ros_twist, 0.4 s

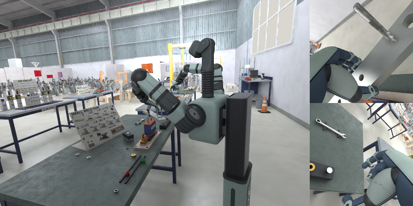R 509 -409 314, 0 0 -100, 98 -20 0, 41, tips 13 3 98, 13 75 99, 5 37 63, -8 34 55. L 430 20 224, 1 1 -100, 52 85 1, 40, tips 12 -13 104, 17 -65 105, 3 -66 105, -11 -66 102. Base. Camera -259 858 518, 61 -77 -19, -79 -61 -6

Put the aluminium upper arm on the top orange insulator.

right_twist: {linear: {x: 0.000, y: -0.001, z: 0.000}, angular: {x: 0.00, y: 0.00, z: 0.00}}
right_gripper: {position: 0.041}
right_thumb: {thumb_x: 0.000, thumb_y: 0.000, thumb_z: 0.000}
right_index: {index_x: 0.000, index_y: 0.000, index_z: 0.000}
right_middle: {middle_x: 0.000, middle_y: 0.000, middle_z: 0.000}
right_ring: {ring_x: 0.000, ring_y: 0.000, ring_z: 0.000}
left_twist: {linear: {x: -0.018, y: -0.102, z: -0.010}, angular: {x: 0.01, y: -0.01, z: -0.53}}
left_gripper: {position: 0.025}
left_thumb: {thumb_x: 0.000, thumb_y: 0.000, thumb_z: 0.000}
left_index: {index_x: 0.000, index_y: 0.000, index_z: 0.000}
left_middle: {middle_x: 0.000, middle_y: 0.000, middle_z: 0.000}
left_ring: {ring_x: 0.000, ring_y: 0.000, ring_z: 0.000}
cmd_vel: {linear: {x: 0.000, y: 0.000}, angular: {z: 0.000}}
